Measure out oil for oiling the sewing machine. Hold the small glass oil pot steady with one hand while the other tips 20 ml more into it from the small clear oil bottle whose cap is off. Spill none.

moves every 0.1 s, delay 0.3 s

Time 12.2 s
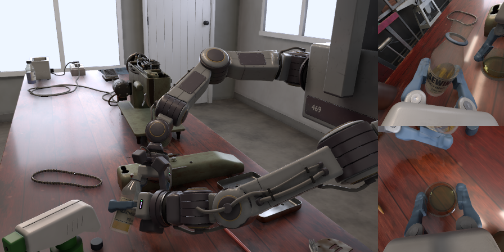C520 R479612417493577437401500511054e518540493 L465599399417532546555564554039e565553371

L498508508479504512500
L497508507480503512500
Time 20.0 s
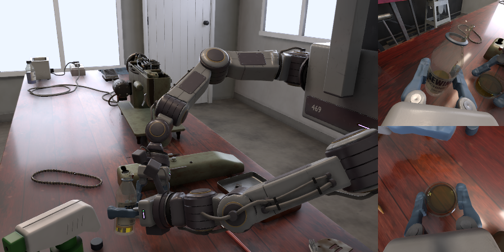C520 R479612417493577437401500511054e518540493 L465597396412526539546525586039e567556367

L498519499509496499500
L499516500
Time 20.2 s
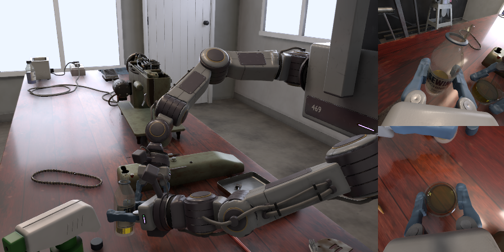C520 R479612417493577437401500511054e518540493 L464598396410523538541513590039e568558368

L500510500
L500506500
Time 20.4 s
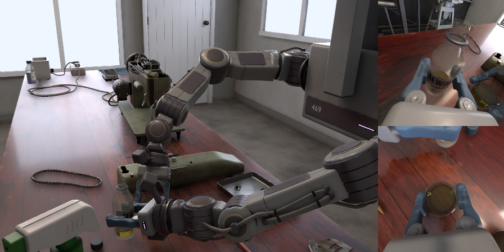C520 R479612417493577437401500511054e518540493 L464600396409522536538504592039e568562370

hold
hold
